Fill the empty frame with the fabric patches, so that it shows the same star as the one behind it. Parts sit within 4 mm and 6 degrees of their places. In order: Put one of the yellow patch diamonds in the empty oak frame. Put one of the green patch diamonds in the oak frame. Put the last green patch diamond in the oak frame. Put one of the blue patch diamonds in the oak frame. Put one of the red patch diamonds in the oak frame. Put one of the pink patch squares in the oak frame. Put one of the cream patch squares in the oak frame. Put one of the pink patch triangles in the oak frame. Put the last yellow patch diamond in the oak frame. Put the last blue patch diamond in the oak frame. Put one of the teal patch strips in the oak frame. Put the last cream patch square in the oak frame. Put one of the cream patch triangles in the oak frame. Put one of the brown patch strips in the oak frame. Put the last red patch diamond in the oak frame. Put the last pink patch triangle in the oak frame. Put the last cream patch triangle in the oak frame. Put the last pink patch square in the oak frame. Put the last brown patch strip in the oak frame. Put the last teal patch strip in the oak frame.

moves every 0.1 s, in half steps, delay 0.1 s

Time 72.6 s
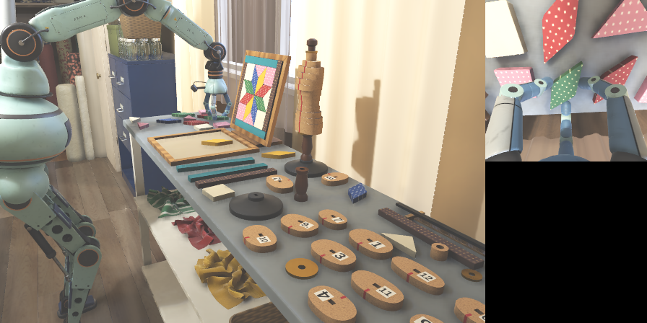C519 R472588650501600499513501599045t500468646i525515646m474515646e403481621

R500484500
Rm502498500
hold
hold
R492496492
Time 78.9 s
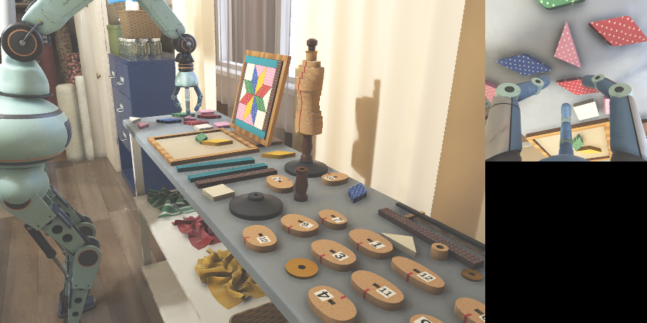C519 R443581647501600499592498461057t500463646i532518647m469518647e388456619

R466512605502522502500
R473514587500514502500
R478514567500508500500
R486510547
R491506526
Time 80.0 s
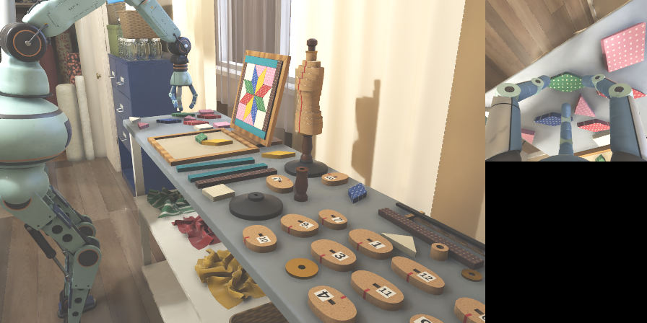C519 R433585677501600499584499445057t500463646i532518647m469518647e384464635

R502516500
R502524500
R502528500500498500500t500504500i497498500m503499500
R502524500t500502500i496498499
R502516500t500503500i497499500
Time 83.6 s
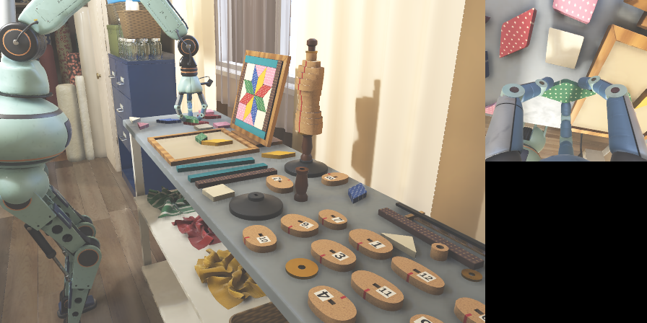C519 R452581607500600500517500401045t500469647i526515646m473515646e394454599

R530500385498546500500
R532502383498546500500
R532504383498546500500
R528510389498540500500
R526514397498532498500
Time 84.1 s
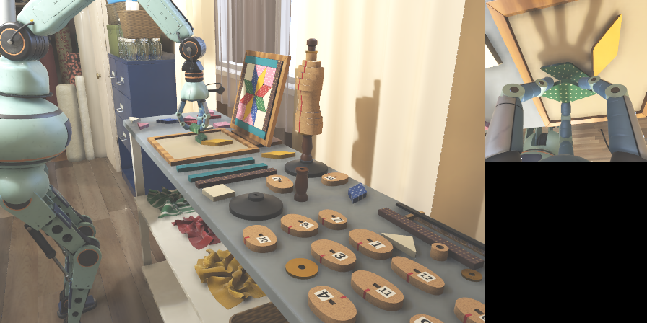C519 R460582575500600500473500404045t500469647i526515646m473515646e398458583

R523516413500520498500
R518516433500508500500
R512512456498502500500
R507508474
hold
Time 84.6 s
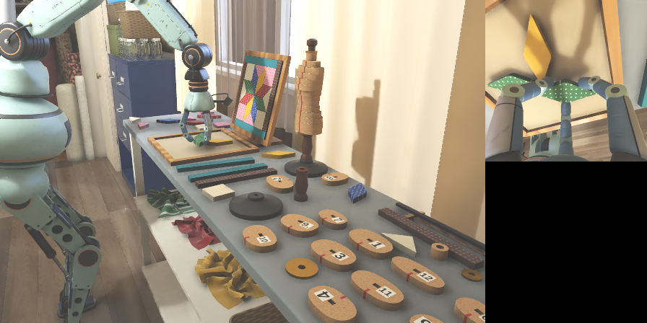C519 R466585553500600500457500410045t500469647i526515646m473515646e402466572

hold
R500500500
hold
hold
R498504498
R498508498500502500500
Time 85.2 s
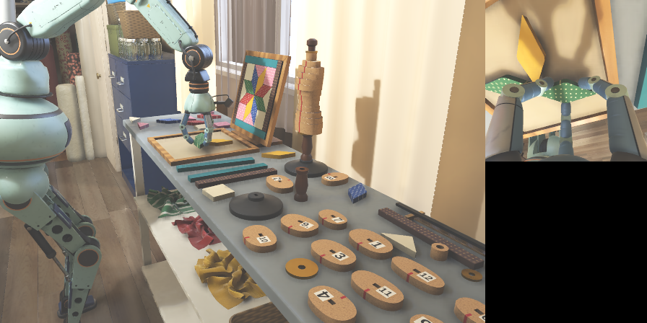C519 R466586552501600499457499410045t500469647i526515646m473515646e403467571

R498516498
R500522500
R500520500
R500512500m501499500
Rt500501500i499500500
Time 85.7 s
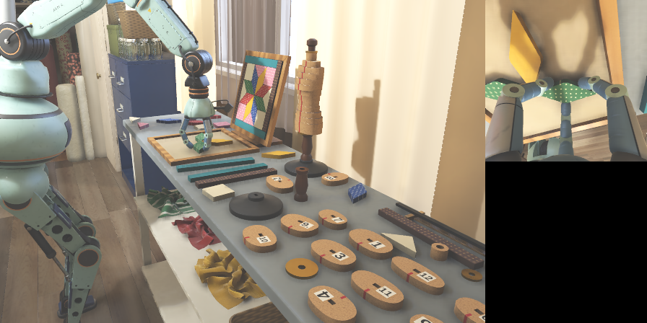C519 R466590551500600499456499410045t500469647i526515646m473515646e404469570

Rt500499500i501501500m499501500
Rt500496500i503502500m497502500
Rt500495500i504502500m496503500
Ri504502500m497502500
hold
Rt500499500i502501500
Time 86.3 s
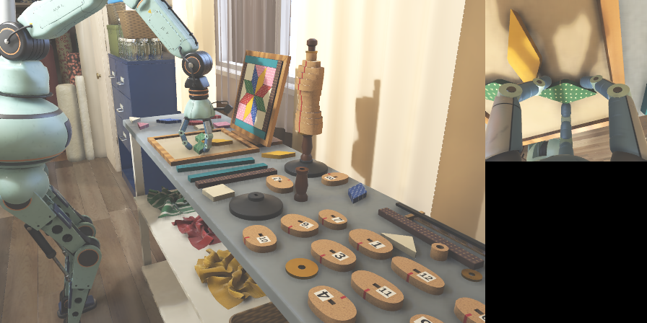C519 R466591551500600499456499410054t500465647i529517647m470517646e404469570

hold
hold
R498490504m499501500
R494478512
R485466535500498500500
R474462559500496500500
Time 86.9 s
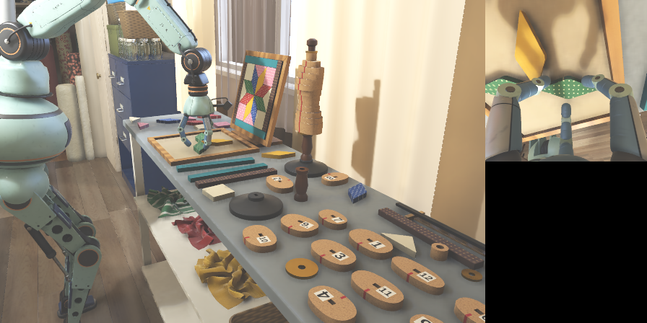C519 R465588553501600499456499410057t500464647i531518647m469518646e403467571

R463468581500492500500
R455480596500488500500
R452490604500486502500
R452494606500486502500
R454498604502484500500
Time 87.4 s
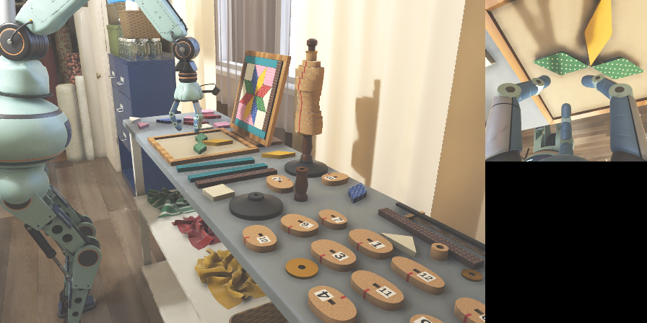C519 R454581578501600499466499406057t500464647i531518647m468519646e396455584

R454500602502484500500
R454500602500484502500
R452500604500484502500
R452500606502484502500
R454500606502484500500
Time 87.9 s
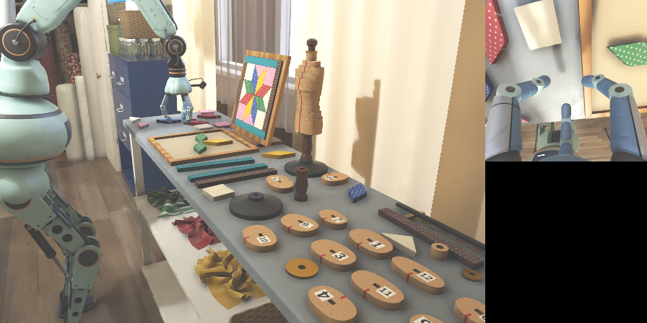C519 R441581607501600499481499402057t500464647i531518647m468519646e389449599

R454502604500484500500
R454504602500484502500
R456508598500486502500
R461510587502490500500
R469512571502494500500
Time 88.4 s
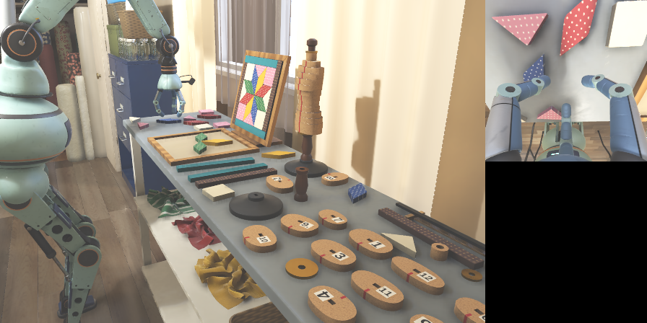C519 R428582635501600499495499400057t500464647i531518647m468519646e383448613

R474512555
R483510537
R491506522
hold
R498500502
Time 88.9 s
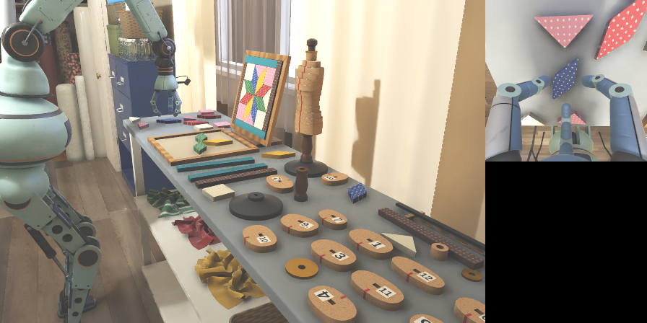C519 R423585647501600499497499400057t500464647i531518647m468519646e381450621

R500500500500498500500
hold
R500502498
R500508498
R500516500
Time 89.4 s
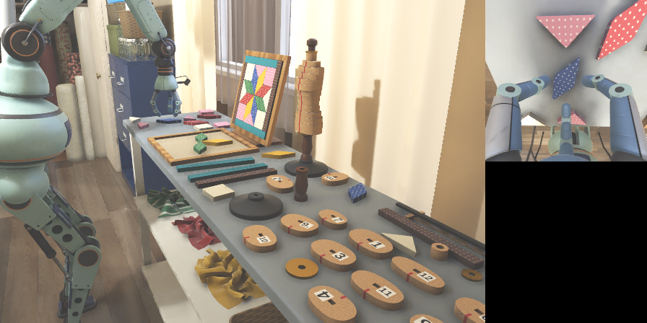C519 R423585647501600499498499400057t500464647i531518647m468519646e381450621

R500524502
R502528502t500503500i497498500m503498500
R502524500500498500500t500503499i497498499
R500516500t500503500i498499500
Rt500503499i497498499m502499499
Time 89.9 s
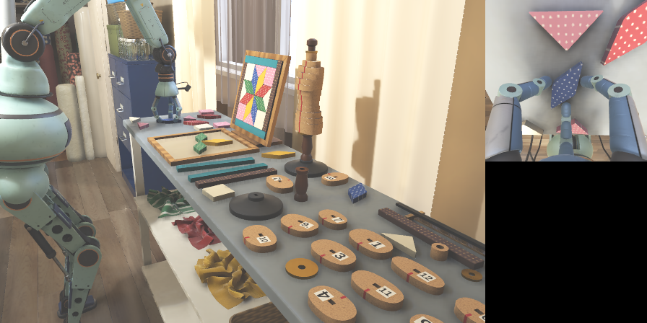C519 R423591647501600499498499400052t500466646i529517646m471517646e384454623

R500502500t500499500i501500500m500500501
Rt500501500i498499500m503498500
Rt500503501i497499501
Rt500502500i498499500
Rt500502500i497499500m502499500
R500498500t500503499i497498499m503498499
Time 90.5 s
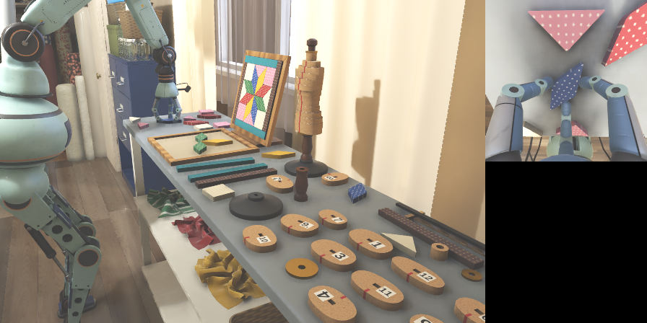C519 R423592647501600499498499400046t500469647i527516647m473515646e385455623

R500484500
R500470500
R500468500
R498474500
R500486500
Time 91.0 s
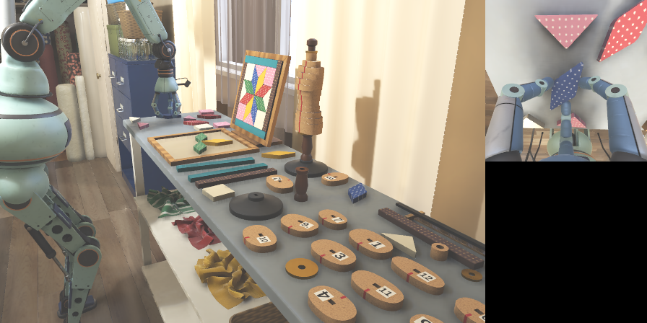C519 R423586647501600499498499400045t500469646i526515646m474515646e382452622

hold
R500500500
hold
R500500498
R508496490
R517492477500498500500
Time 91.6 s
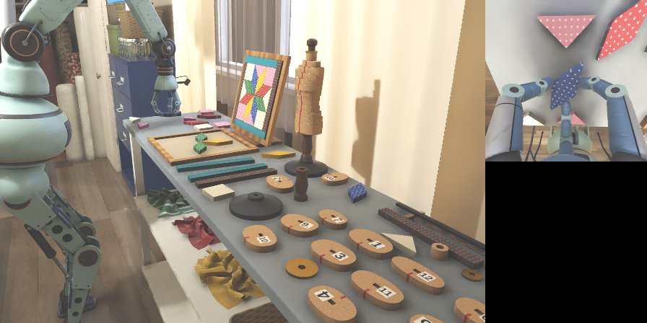C519 R423585647501600499498499400045t500469646i526515646m474515646e382450621

R532488455500492500500
R548486432500484500500
R561488416500472500500
R569490407500462500500
R571494403500458500500
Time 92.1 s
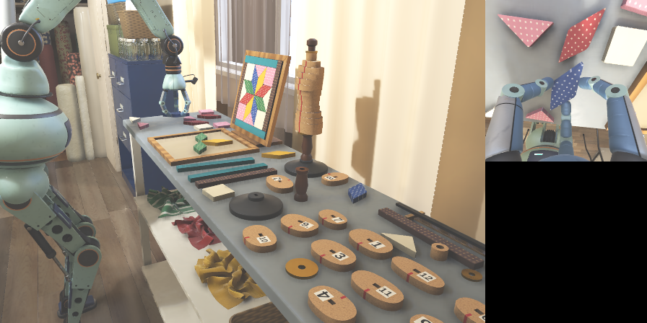C519 R435582630501600499515499401045t500469646i526515646m474515646e385450613

R570498401500456500500
R568500401500456500500
R570500401500456500500
R571502403500458500500
R569506405498458498500
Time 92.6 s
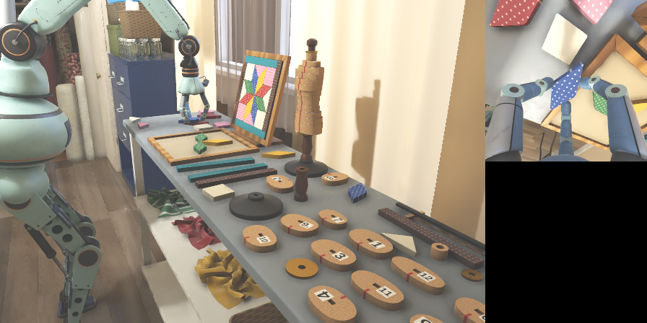C519 R455581602500600500553500415045t500469646i526515646m474515646e394455598

R567510410498460498500
R561514416500466498500
R551518428500476498500
R540516445500488498500
R527512465
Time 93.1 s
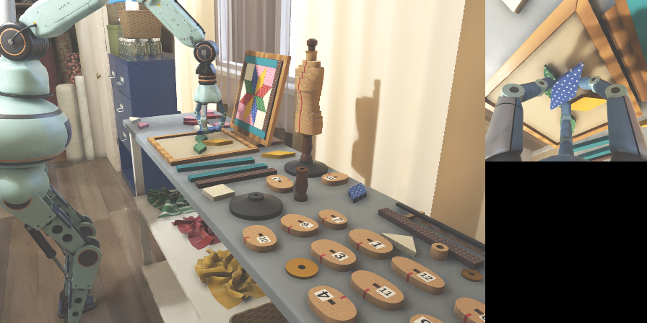C519 R471585580500600500576500435045t500469646i526515646m474515646e403466586

R515508479498498500500
R506506492
R502502498
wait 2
R502500500
R502502500
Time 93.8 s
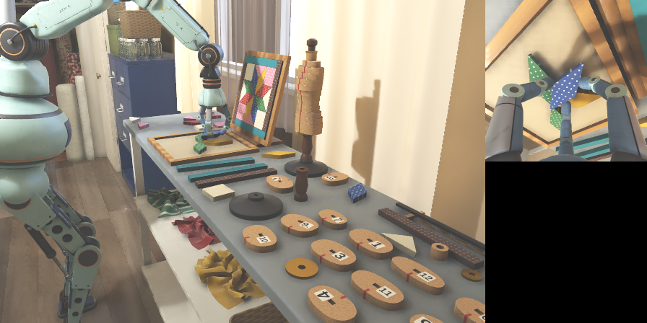C519 R474586576500600499577499436045t500469646i526515646m474515646e406470583

R502506500
R500506500
R500504498
R498502496
R498500496i499497500m501498500
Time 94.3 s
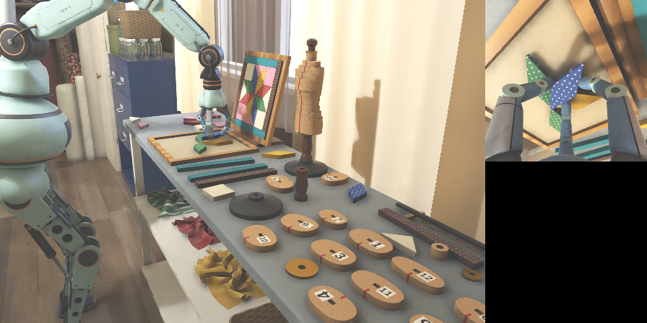C519 R474587575500600499577499436045t500469646i526515646m474515646e406471583

R498500496t500502500i499498500m501499500
Rt500501500i500499500
Rt500499500i501501500m499501500
Rt500497500i503502500m497502500
Rt500495500i504503500m496502500
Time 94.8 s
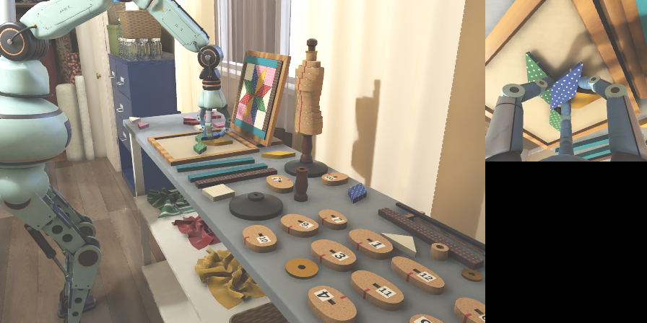C519 R474587575501600499577499436046t500469647i527515647m474515646e406471583

Rt500496500m496502500
hold
Rm498501500
Ri501500500
hold
Ri501500500
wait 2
R494488504
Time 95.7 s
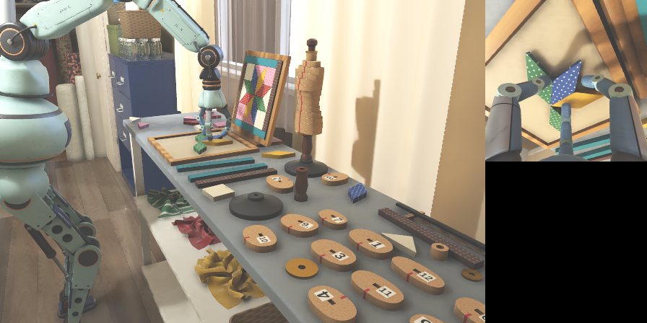C519 R474587575500600499577499436057t500464647i531518647m469518647e406471583

R486478513
R469474533
R452478556
R451482582
R460490604500498500500
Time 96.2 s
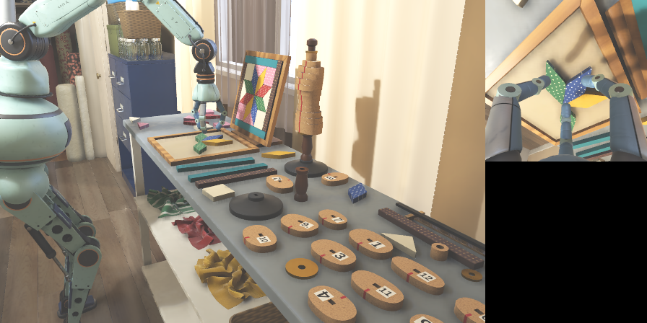C519 R467583582501600499577499436057t500464647i532518647m469518647e401463587

R472496617500496500500
R480498619
R484500621502496502500
R486500621
R486500617500496500500
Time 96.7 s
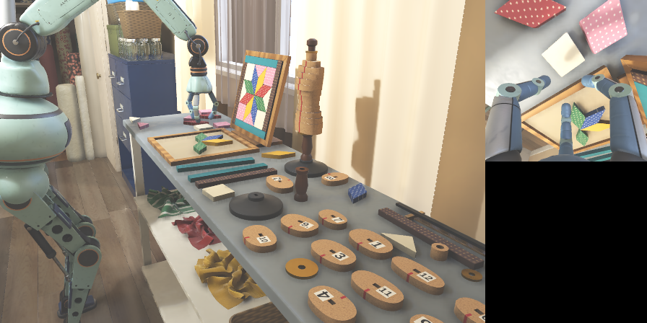C519 R460581613501600499579499438057t500464647i532518647m469518647e397459602

R486500617500496500500
R492502618502496500500
R500506618502496500500
R508510612
R516512601500498500500
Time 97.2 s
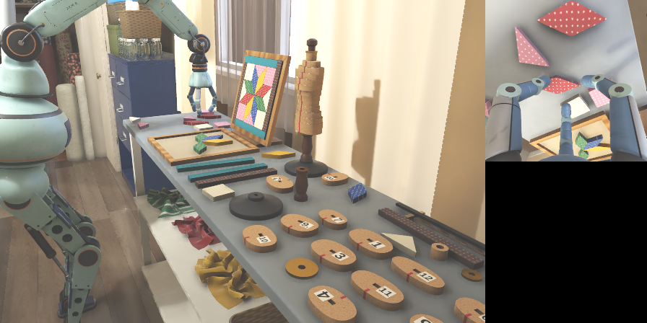C519 R458582646501600499581499441057t500464647i532518647m469518647e395465619

R519512585
R518510565502498500500
R514508544
R509506526
R506502510
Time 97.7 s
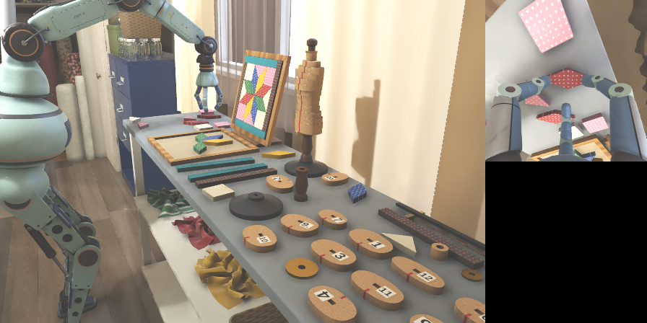C519 R462584667500600499581499442057t500464647i532518647m469518647e397478629

hold
hold
hold
R500508500
R500516500
